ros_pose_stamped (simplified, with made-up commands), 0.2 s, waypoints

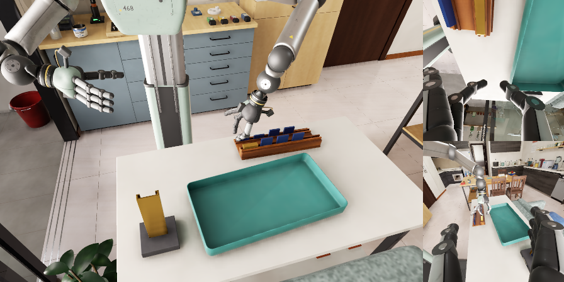R 486 -43 440, -5 96 -26, 100 6 2, 126, tips 0 -75 145, 23 74 147, 0 74 147, -23 74 147. L 386 331 174, 6 -38 -92, 98 21 -2, 21, tips 0 20 145, 23 -98 133, 0 -19 146, -23 -102 129. Camera 1131 227 843, -73 1 -69, 1 100 0
right_pose: {position: {x: 0.4859, y: -0.0430, z: 0.4400}, orientation: {x: -0.541, y: -0.581, z: -0.424, w: 0.437}}
right_gripper: {position: 0.1261}
right_thumb: {thumb_x: 0.0000, thumb_y: -0.0753, thumb_z: 0.1451}
right_index: {index_x: 0.0230, index_y: 0.0736, index_z: 0.1467}
right_middle: {middle_x: 0.0000, middle_y: 0.0736, middle_z: 0.1467}
right_ring: {ring_x: -0.0230, ring_y: 0.0736, ring_z: 0.1467}
left_pose: {position: {x: 0.3864, y: 0.3306, z: 0.1740}, orientation: {x: 0.615, y: 0.764, z: -0.132, w: 0.145}}
left_gripper: {position: 0.0212}
left_thumb: {thumb_x: 0.0000, thumb_y: 0.0203, thumb_z: 0.1447}
left_index: {index_x: 0.0230, index_y: -0.0977, index_z: 0.1334}
left_middle: {middle_x: 0.0000, middle_y: -0.0186, middle_z: 0.1461}
left_ring: {ring_x: -0.0230, ring_y: -0.1022, ring_z: 0.1291}

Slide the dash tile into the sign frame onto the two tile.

right_pose: {position: {x: 0.4858, y: -0.0430, z: 0.4401}, orientation: {x: -0.540, y: -0.581, z: -0.425, w: 0.436}}
left_pose: {position: {x: 0.3469, y: 0.3653, z: 0.1588}, orientation: {x: 0.617, y: 0.762, z: -0.130, w: 0.145}}
left_gripper: {position: 0.0216}
left_thumb: {thumb_x: 0.0000, thumb_y: 0.0204, thumb_z: 0.1446}
left_index: {index_x: 0.0230, index_y: -0.1023, index_z: 0.1287}
left_middle: {middle_x: 0.0000, middle_y: -0.0184, middle_z: 0.1461}
left_ring: {ring_x: -0.0230, ring_y: -0.1023, ring_z: 0.1291}
